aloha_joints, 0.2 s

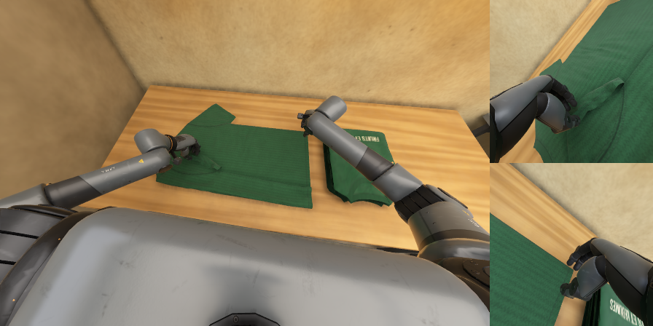R joints 34 41 -48 89 30 -63 50, 641 -189 78, -10 0 -100, 100 0 -10, 39, tips 17 19 124, 26 75 125, 6 75 125, -15 75 121. L joints -11 70 -29 124 32 -39 30, 440 292 59, -3 2 -100, -93 37 4, 18, tips 16 -30 124, 25 -64 125, 6 -64 124, -14 -64 121. Torso joints 736. Base. Head 9 62. Camera 114 10 671, 46 7 -88, 16 -99 0
[-0.184, 1.230, -0.507, 2.159, 0.566, -0.688, 0.519, 0.19, 0.016, -0.030, 0.124, 0.025, -0.064, 0.125, 0.006, -0.064, 0.124, -0.014, -0.064, 0.121, 0.600, 0.719, -0.843, 1.553, 0.516, -1.095, 0.869, 0.41, 0.017, 0.019, 0.124, 0.026, 0.075, 0.125, 0.006, 0.075, 0.125, -0.015, 0.075, 0.121, 0.736, 0.000, 0.000, 0.000, 0.156, 1.083]

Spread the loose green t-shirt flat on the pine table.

[-0.273, 1.186, -0.480, 2.137, 0.466, -0.586, 0.525, 0.19, 0.016, -0.029, 0.124, 0.025, -0.064, 0.125, 0.006, -0.064, 0.125, -0.014, -0.065, 0.121, 0.602, 0.683, -0.851, 1.472, 0.437, -0.991, 0.886, 0.41, 0.016, 0.019, 0.124, 0.026, 0.075, 0.125, 0.006, 0.075, 0.125, -0.015, 0.075, 0.121, 0.736, 0.000, 0.000, 0.000, 0.156, 1.082]
